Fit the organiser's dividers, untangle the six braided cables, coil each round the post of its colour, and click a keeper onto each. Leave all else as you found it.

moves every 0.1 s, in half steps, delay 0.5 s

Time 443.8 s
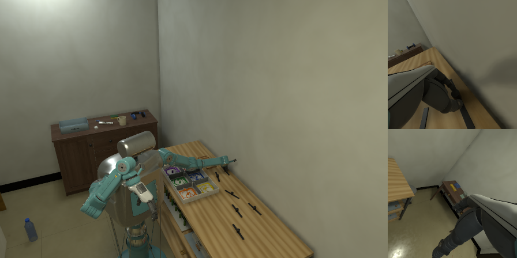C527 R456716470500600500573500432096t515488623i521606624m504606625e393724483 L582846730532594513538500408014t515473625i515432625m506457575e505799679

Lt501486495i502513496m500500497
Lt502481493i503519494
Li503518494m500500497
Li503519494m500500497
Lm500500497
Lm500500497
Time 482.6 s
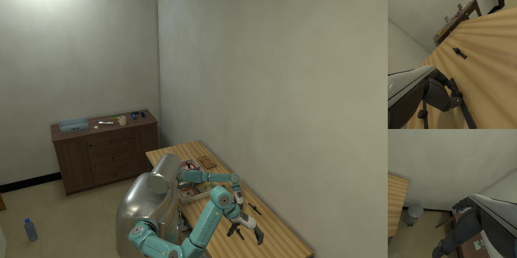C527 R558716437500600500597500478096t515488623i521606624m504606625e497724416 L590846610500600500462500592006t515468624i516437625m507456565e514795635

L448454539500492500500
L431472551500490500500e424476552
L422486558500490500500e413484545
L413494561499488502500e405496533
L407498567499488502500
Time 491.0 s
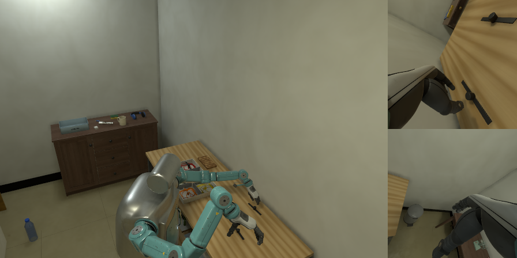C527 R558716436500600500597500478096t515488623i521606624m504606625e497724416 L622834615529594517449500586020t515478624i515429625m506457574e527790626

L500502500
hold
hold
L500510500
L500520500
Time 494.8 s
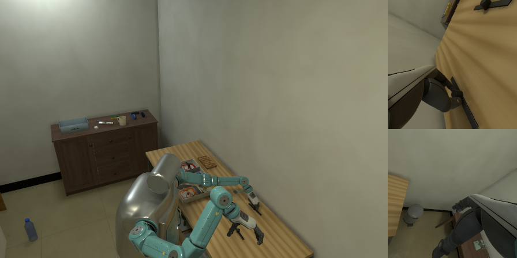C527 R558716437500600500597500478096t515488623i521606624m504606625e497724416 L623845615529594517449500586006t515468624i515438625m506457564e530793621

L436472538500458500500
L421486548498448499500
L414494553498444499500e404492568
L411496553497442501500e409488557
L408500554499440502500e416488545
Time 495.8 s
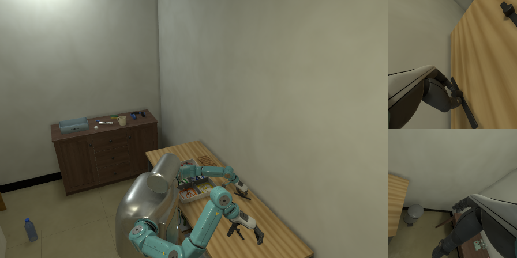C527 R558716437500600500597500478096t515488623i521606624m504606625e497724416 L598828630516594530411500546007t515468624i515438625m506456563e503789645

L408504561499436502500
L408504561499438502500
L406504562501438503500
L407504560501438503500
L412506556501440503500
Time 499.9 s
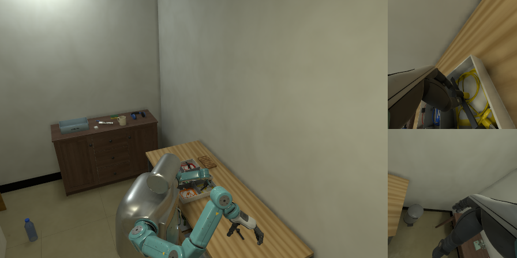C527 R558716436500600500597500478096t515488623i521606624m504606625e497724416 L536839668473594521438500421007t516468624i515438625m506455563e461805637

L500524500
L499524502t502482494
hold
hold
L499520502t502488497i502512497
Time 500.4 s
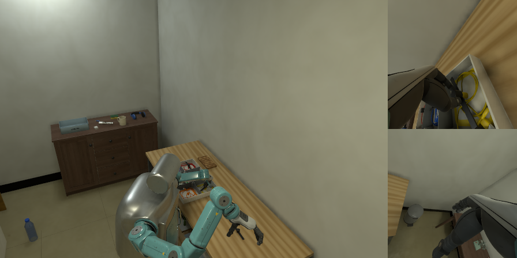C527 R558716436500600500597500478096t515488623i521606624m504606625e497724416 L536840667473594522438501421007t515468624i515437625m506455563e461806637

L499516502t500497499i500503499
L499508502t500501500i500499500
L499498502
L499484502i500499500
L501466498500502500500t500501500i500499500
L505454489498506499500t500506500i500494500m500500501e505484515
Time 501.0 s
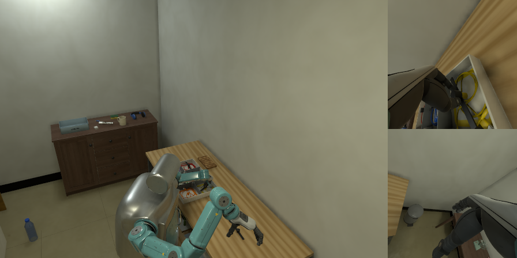C527 R558717436500600500597500478096t515488623i521606624m504606625e497724416 L536840667473594522438501421007t514468624i515438625m506455563e461806637

L509452477494512501500t501507500m500502504
L518460459489522503500m500500506
L528468440485532502500m500500506
L536482419482544503500i500499500m500500506
L541494406479552504500i500499501m500500502
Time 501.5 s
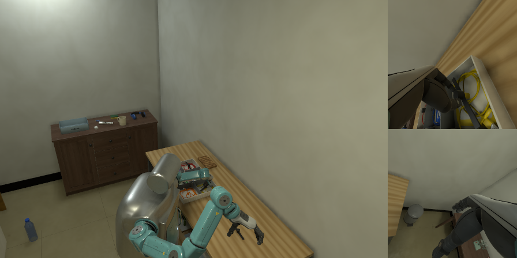C527 R558716437500600500597500478096t515488623i521606624m504606625e497724416 L536837667473594521438500422010t514470624i515436625m506455563e462805637

L545500401477554502500m500500502
L547500400476556504500m500500502
L548500398475556503500e545492511
L548502398475556503500
L547502397475556503500m500501501
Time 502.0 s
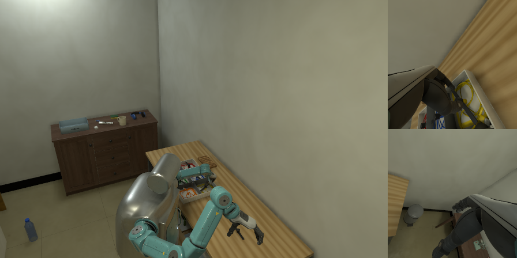C527 R558716437500600500597500478096t515488623i521606624m504606625e497724416 L542828655476596518421492439019t515477624i515430625m506456570e466803641

L547500397475556503500
L547500397475556503500
L548502398475554503500
L551502398476554501500
L551502398476556501500e581508463
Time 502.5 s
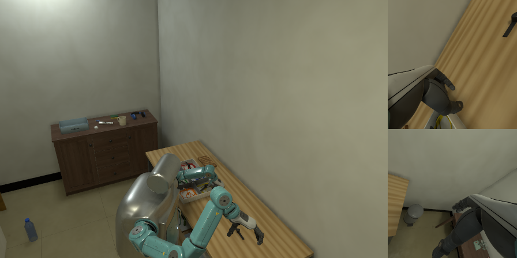C527 R558716437500600500597500478096t515488623i521606624m504606625e497724416 L555828626480598508402481492020t515477624i515429626m507456573e479801643

L551500398475556503500e585516449
L549502397475556503500e588518437
L548502398475554503500e587514427
L547502400477554502500
L544510410480548502500
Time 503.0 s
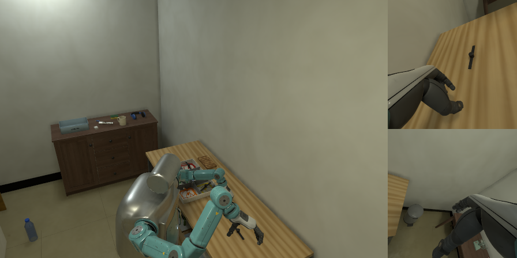C527 R558716437500600500597500478096t515488623i521606624m504606625e497724416 L568828599478598498412482543020t515477624i515429626m507457574e498800640

L537518424483540501500
L525530445486530501500
L515538464491518499500
L508540484496508500500
L503534495
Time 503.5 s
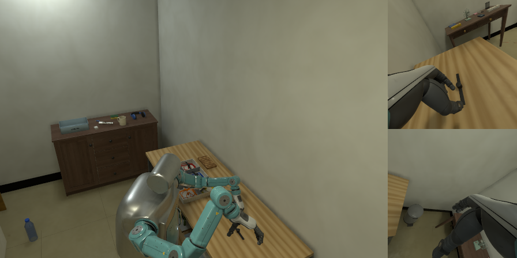C527 R558716437500600500597500478096t515488623i521606624m504606625e497724416 L579828576472596490440491580020t515477624i515429626m507457574e517802625

L502524501
L499514502
L499506502
L500504500
hold
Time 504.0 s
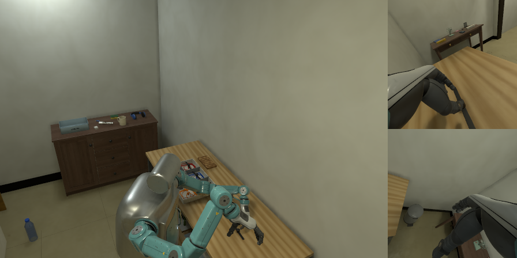C527 R558716437500600500597500478096t515488623i521606624m504606625e497724416 L586836562468594487461500592020t515477624i515429626m507457574e527802612

hold
hold
L502508501
L502518501
L502522501
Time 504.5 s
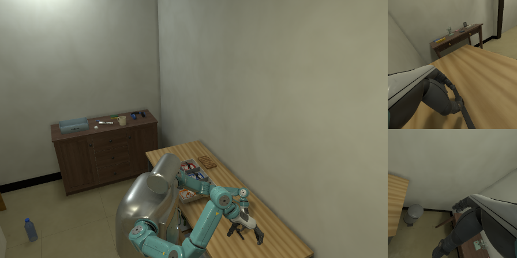C527 R558716437500600500597500478096t515488623i521606624m504606625e497724416 L586839563469594486461500592020t515477624i515429626m507457574e527803611

L502522501
L500520500
L500516500
L499510502
hold
L500500500
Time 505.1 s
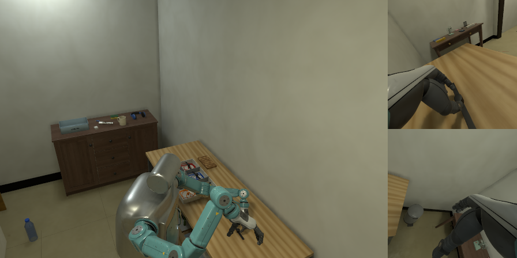C527 R558716437500600500597500478096t515488623i521606624m504606625e497724416 L586842563469594486461500592020t515477624i515429626m507457574e526804611

Lt501498501i500504500
Lt501496501i500507500
Lt500496500
Lt500494500i500507500
Lt500495500i501507500
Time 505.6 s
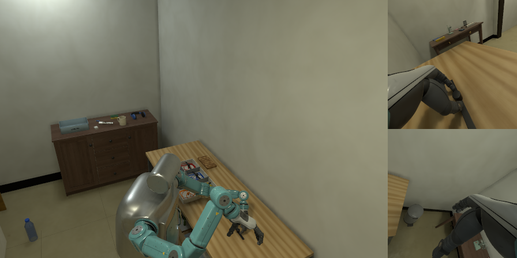C527 R558716437500600500597500478096t515488623i521606624m504606625e497724416 L586846563469594486461500592020t515477624i515429626m507457574e526805610

Lt500495500i501507500
Lt500497499i500505498
Lt501489497i502511496m500500498
Lt502482494i503517493m500500497
Lt502479493i503519493m500500497
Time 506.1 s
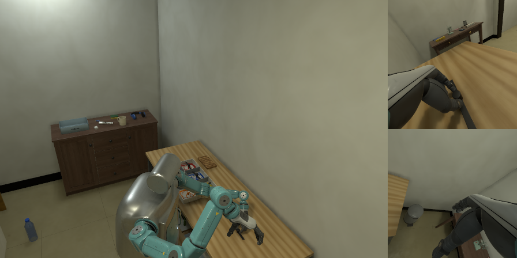C527 R558716437500600500597500478096t515488623i521606624m504606625e497724416 L586846563469594486461500592010t515472625i515437626m507457574e526805610

Li503520492m500500497
Lm500500497
Lm500500497
Lm500500497
hold
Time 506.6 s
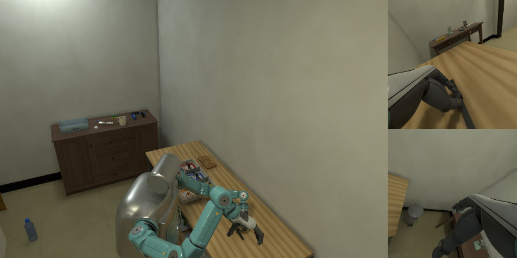C527 R558716437500600500597500478096t515488623i521606624m504606625e497724416 L586846563469594486461500592007t515470624i516440625m507457571e526805610

Lm500500497
hold
hold
L500484500m500499498
L499466502
L498444503
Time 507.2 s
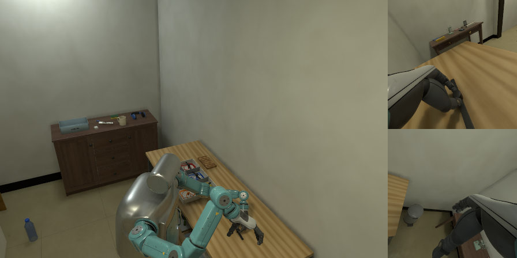C527 R558716437500600500597500478096t515488623i521606624m504606625e497724416 L586846563469594486461500592007t515470624i517440626m507457566e526805610

L492434509
L478440524500496500500
L459454543500492500500
L439472566499490502500
L423486584499488502500t504481493m500499499
L414494595499484502500
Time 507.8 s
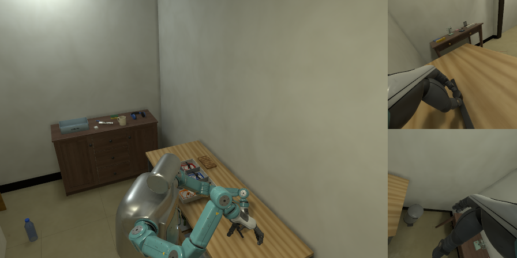C527 R558716437500600500597500478096t515488623i521606624m504606625e497724416 L586839563469594487461500592007t515470624i517440626m507456563e527803612

L409498599500484500500e388492584
L409498599501484503500e383490569
L409500599501484503500e380492550
L409500602501484503500e380496532
L408500601500484500500
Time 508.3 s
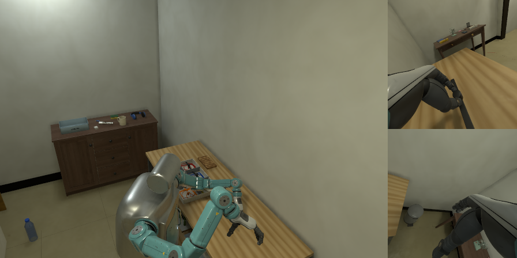C527 R558716437500600500597500478096t515488623i521606624m504606625e497724416 L574829576470594484455500589007t515470624i517440626m507455563e514803627

L408500601500484500500
L408502601501484503500
L408502603501484503500
L407502602501484503500e407484490
L407502602501482503500e413470493
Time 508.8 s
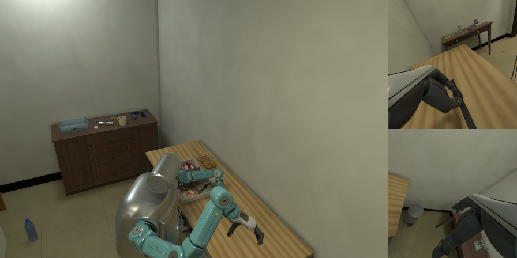C527 R558716437500600500597500478096t515488623i521606624m504606625e497724416 L547828603473594480440500580007t517470624i517440626m507455562e477802642

L408502601499482502500e425472492
L415506593500484500500
L424512582500486500500
L442520563501490503500
L458528545501494503500
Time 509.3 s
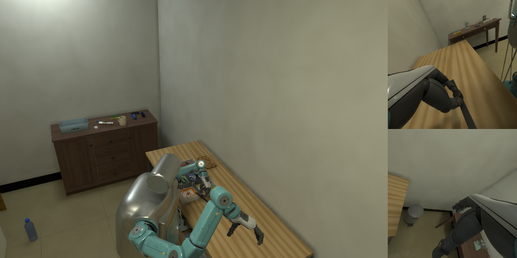C527 R558716437500600500597500478096t515488623i521606624m504606625e497724416 L526828626476594476430500572007t517470624i517440626m507455562e457801640

L478530524
L490528508500498500500
L497520501
L500510500
L500504500
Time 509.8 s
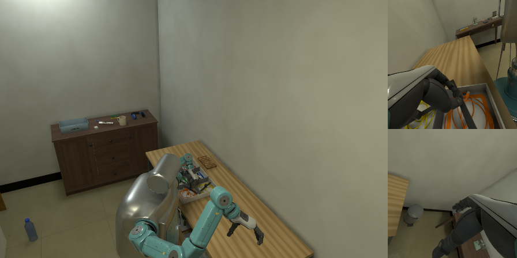C527 R558716437500600500597500478096t515488623i521606624m504606625e497724416 L505829647479594473422500562007t517470624i517440626m507455562e442796637

hold
L500502500
hold
hold
hold
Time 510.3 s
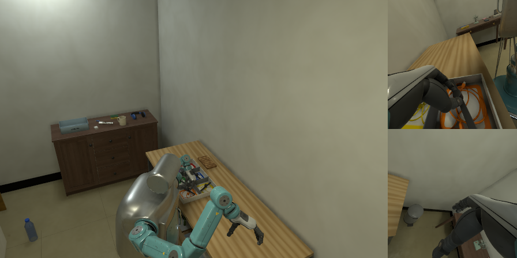C527 R558716437500600500597500478096t515488623i521606624m504606625e497724416 L502835650480594473421500561007t517470624i517440626m507455562e442797636

L502502501
L501506503
L500510504
L500510504
L501510503
L500510500
L500510500
L500512500
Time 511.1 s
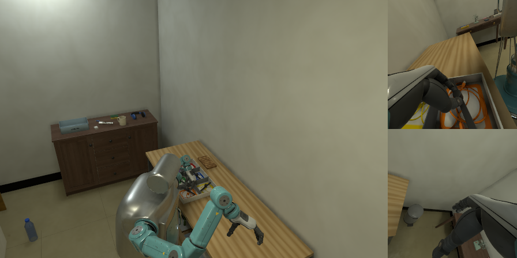C527 R558716437500600500597500478096t515488623i521606624m504606625e497724416 L502836651479594473421500561007t517470624i517440626m507455562e442797636

L500512500
L500512500
L500514500
L500518500
L499520502
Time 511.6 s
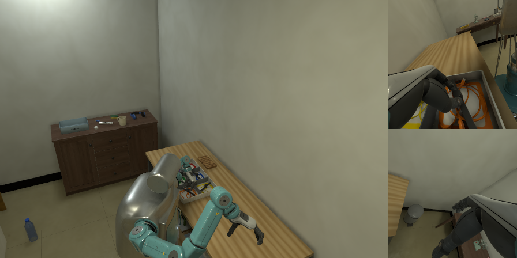C527 R558716436500600500597500478096t515488623i521606624m504606625e497724416 L503838651479594473421500561007t517470624i517440626m507455562e443798636

L497524501t500480494
L497524501
hold
hold
L497520501t499485496i501515495
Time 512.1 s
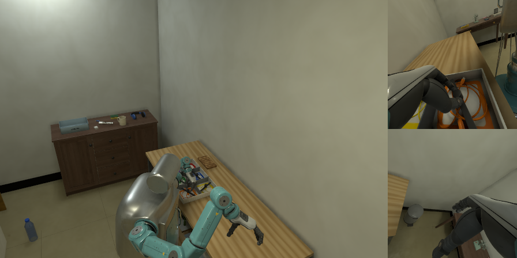C527 R558716436500600500597500478096t515488623i521606624m504606625e497724416 L503840651480594473421501561008t518470624i517441625m507455562e443798636

L497516501t500495499i500505499
L499510502t500501500i500499500
L500500500
L500488500t500501500i500499500
L500474500t500501500i500499500
L500454500t500504500i500495500m500500501
L500440500t498507500i499490500m500501505
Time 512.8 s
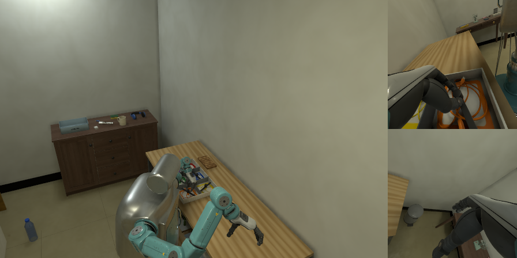C527 R558717436500600500597500478096t515488623i521606624m504606625e497724416 L503840651480594473421500561009t518471624i517440625m507455562e443798636

L500426500t498504500m500502507
L500416500i498495500m500502507
L500424500t499500500m500500506
L500442500m500500505
L500468500t499500500
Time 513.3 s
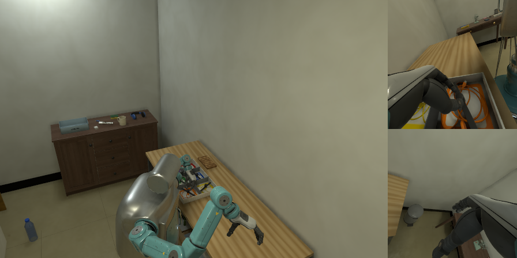C527 R558716436500600500597500478096t515488623i521606624m504606625e497724416 L503833651480594473421500561015t518475624i517436625m507455563e443797636

hold
hold
hold
L500482500
L500458500
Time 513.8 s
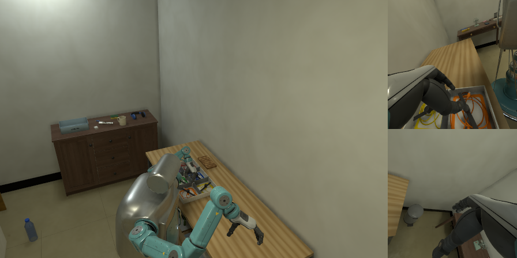C527 R558716437500600500597500478096t515488623i521606624m504606625e497724416 L503815651480594473421500561020t516478624i515429625m507457573e442791640

L500432500
L500418500
L500426500
L501444498
L500470500
hold
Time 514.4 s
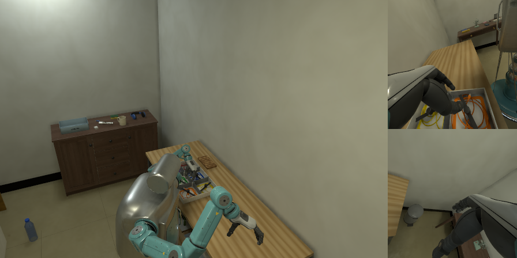C527 R558716437500600500597500478096t515488623i521606624m504606625e497724416 L503811651480594473421500561020t515478624i515429625m507457574e443789642

hold
hold
hold
hold
hold
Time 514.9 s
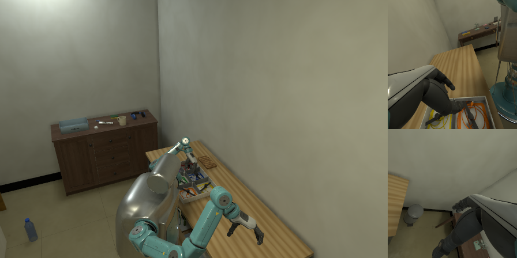C527 R558716437500600500597500478096t515488623i521606624m504606625e497724416 L503795651479594473421500561020t515478624i515429625m507457574e445784646

hold
hold
hold
hold
hold
